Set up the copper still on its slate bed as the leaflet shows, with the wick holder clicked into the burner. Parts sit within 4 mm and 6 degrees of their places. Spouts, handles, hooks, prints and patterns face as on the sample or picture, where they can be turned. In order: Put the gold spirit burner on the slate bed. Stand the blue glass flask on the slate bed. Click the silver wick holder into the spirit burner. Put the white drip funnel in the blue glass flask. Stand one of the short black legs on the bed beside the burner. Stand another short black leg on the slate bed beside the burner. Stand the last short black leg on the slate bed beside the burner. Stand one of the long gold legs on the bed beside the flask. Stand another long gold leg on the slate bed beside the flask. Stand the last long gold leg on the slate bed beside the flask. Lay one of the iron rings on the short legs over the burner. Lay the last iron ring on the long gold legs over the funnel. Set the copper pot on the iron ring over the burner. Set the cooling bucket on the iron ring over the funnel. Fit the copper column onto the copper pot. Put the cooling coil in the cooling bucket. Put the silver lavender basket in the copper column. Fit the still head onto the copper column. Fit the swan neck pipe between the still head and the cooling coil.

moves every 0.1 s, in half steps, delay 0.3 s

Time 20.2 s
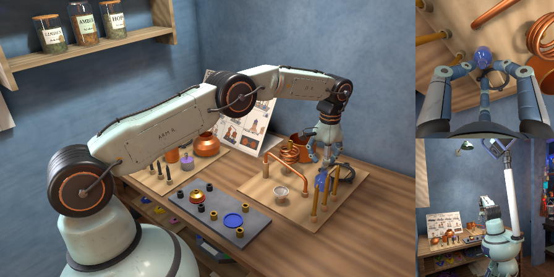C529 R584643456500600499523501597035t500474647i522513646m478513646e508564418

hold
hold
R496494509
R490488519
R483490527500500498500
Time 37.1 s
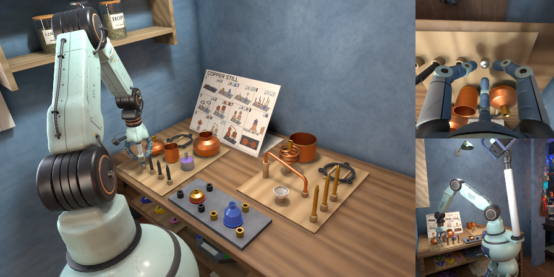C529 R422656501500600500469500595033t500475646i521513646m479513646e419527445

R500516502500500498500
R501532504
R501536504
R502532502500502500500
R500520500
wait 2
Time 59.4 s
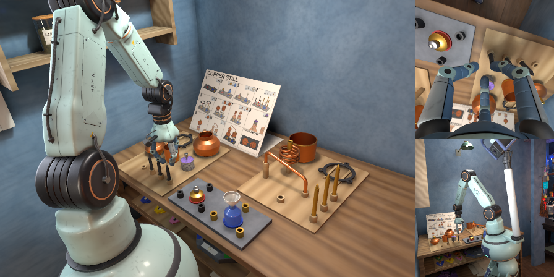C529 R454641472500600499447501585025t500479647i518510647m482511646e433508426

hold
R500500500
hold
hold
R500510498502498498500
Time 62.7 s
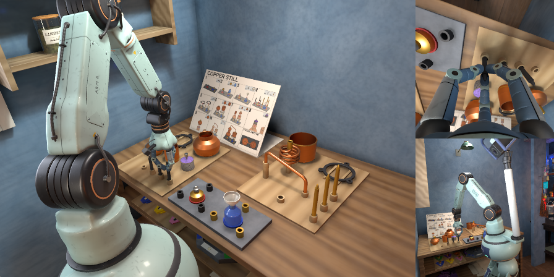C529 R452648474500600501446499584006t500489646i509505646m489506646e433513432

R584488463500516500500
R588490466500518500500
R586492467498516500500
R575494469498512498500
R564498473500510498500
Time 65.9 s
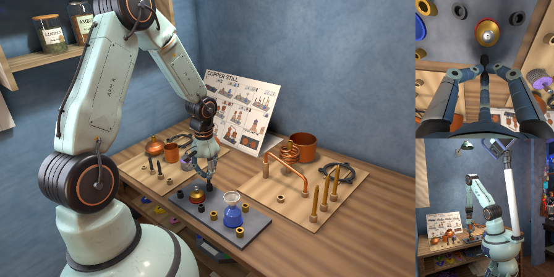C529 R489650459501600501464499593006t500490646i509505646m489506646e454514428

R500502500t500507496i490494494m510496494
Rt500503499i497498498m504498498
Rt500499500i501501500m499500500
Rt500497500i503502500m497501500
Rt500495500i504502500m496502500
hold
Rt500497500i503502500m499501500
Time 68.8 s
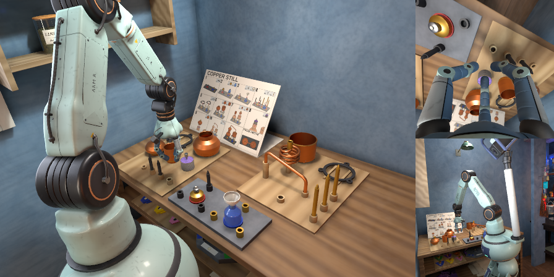C529 R456639476501600500434501575026t500479646i518510646m482511647e434509426

R470516517
R484518507
hold
hold
R502500500
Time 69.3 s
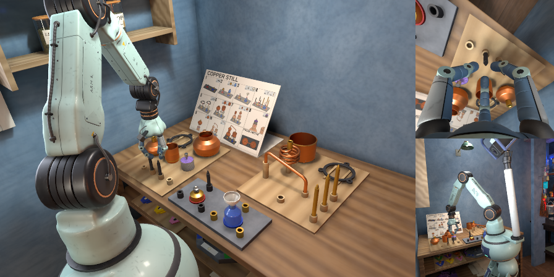C529 R442641483500600500426501568026t500479646i518510646m482511647e428511430

hold
R500500500500498500500
hold
hold
R500510500
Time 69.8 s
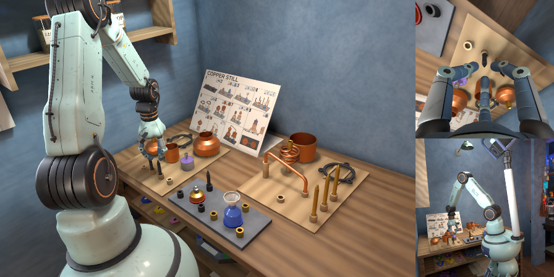C529 R442642483500600500426500568026t500479646i518510646m482511647e428512431

R500522500502500500500
R500534500
R500538500
R500534500
R500526500
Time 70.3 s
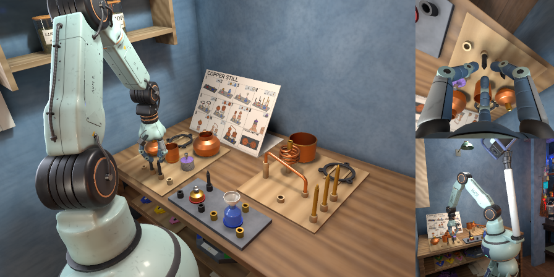C529 R442645483500600501426500567026t500479646i518510646m482511647e428513432

R500512500
hold
hold
Rt500504500i496498500m504498500
hold
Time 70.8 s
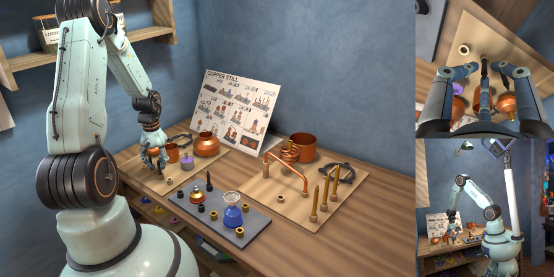C529 R442652483500600501426500567026t500479646i518510646m482511647e429517437

Rt500504500i496498500m504497500
Rt500504500i496497500m504497500
Rt500504500i496497500m504497500
Rt500504500i496497500m505498500
Rt500504500i496498500m505498500
Rt500504500i495498500m505497500
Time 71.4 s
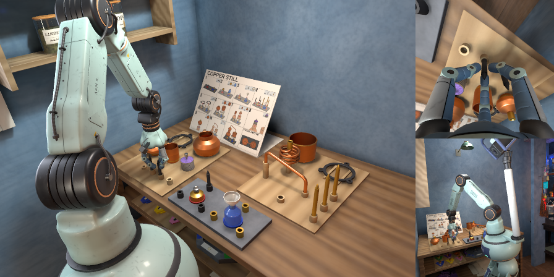C529 R442652483500600501426500567015t500484646i513508647m487507647e429517437

Rt500502499i496498498m504498498
R500502500t500505496i491495494m508495494
Rt500509494i487492490m513492490
Rt500510494m513492491
Rt500510496i488493493
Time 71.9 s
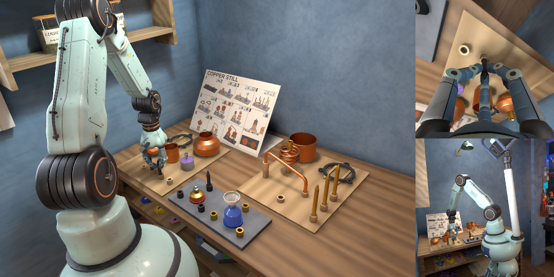C529 R442652483500600501426500567008t500487647i510506647m490506648e429517437

Rm512493493
hold
hold
hold
R500482500
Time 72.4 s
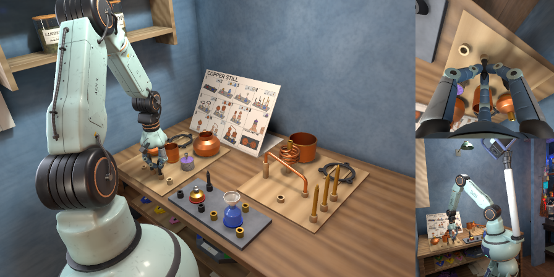C529 R442652483500600501426500567007t500488646i510505646m491505646e429517437

R503462496
R515454476500506500500
R529454455500514500500
R545468435500524498500
R555480423498534498500
R558488419498536498500
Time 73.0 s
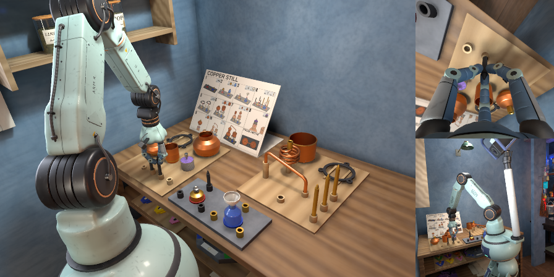C529 R443646481500600501427500568007t500488646i510505646m491505646e429513432

R559490424498534498500
R551496434498526500500
R541502443498518500500
R527510462
R514514480498502498500
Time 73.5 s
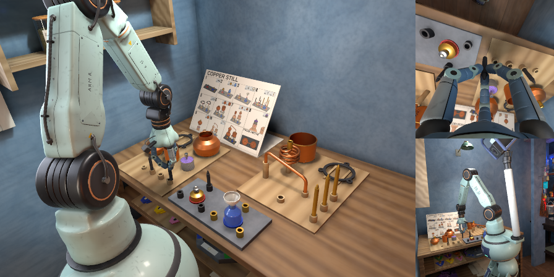C529 R457640462501600501449500586007t500488646i510505646m491505646e433505420

R505510493
R500504498
hold
hold
hold
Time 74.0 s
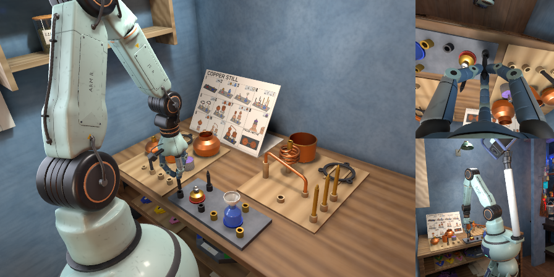C529 R464642453502600500456501590007t500488646i510505646m491505646e437504418

R500502502
R498506502498500502500
R498510502496500501500
R498512502
R500512502
R500510500
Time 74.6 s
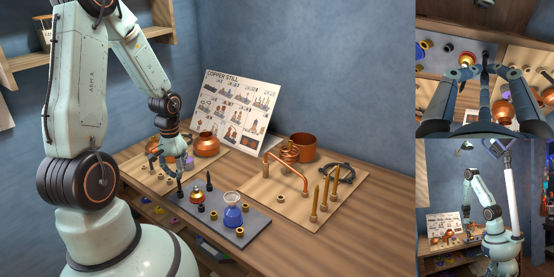C529 R464643453502600499456501590007t500488646i510505646m491505646e437505419

R500510500
R500510500
R500510500
R500512500
R500512500
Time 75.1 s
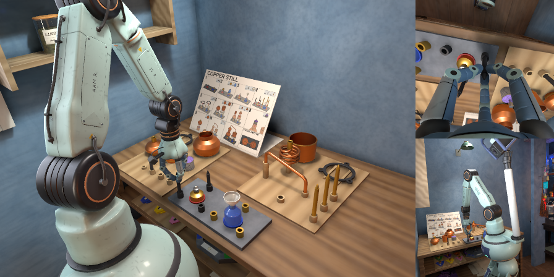C529 R463646453501600498456503590007t500488646i510505646m491505646e438507422

R500510500
R500510500
R500510500
R500508500t500510494i489492493
hold
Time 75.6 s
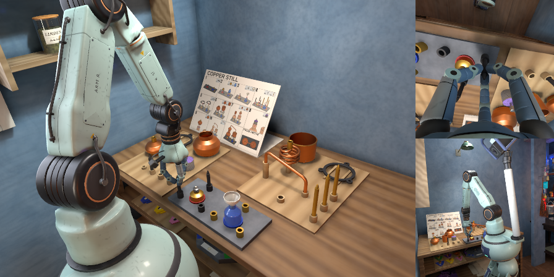C529 R463649453501600498456503590007t500488646i510505646m491505646e439509425

hold
hold
Rt500507496i491494495m509495495
Rt500503499i497498499m503498499
Rt500499500i501501500m499501500
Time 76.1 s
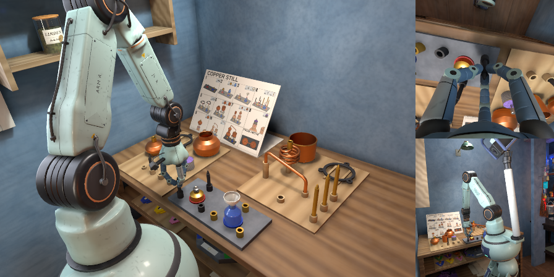C529 R463651453501600498456502590007t500488645i510505646m491505646e440510426

Rt500497500i503502500m497502500
R500502500t500496500i503502500m497502500
hold
Rt500499500i503502500m497502500
hold
Rt500499500m498501500
hold
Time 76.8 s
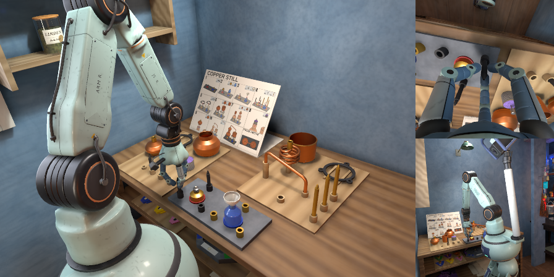C529 R463651453501600498456503590015t500483646i513507646m487507646e440510426

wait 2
R500482500t500497500i503502500m497502500
R497462504
R485450515500496502500
R469448535500492502500
R450466560500484500500
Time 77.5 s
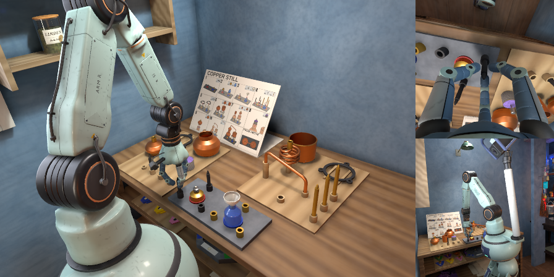C529 R463650453501600498456503590020t500482646i516509646m485509646e439509425

R439486578500476500500
R433496587502472502500
R433498587501470504500
R433498585502470502500
R438498582504474503500
